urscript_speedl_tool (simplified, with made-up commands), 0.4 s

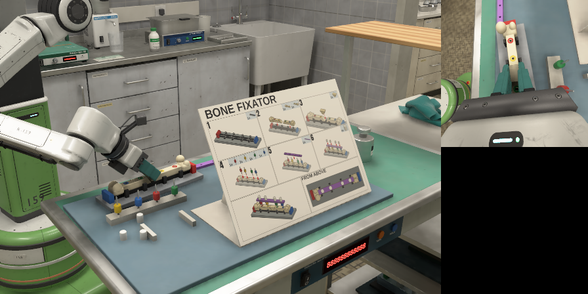R -178 538 1143, 52 72 46, 66 -1 -75, 19. Base. Camera 599, 0 38 93, 100 0 0

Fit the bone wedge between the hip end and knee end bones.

speedl(in_tool([-0.008, 0.000, 0.007, 0.01, -0.01, 0.01]), a=5)
rq_move(254)
set_base([0.000, 0.000, 0.000])
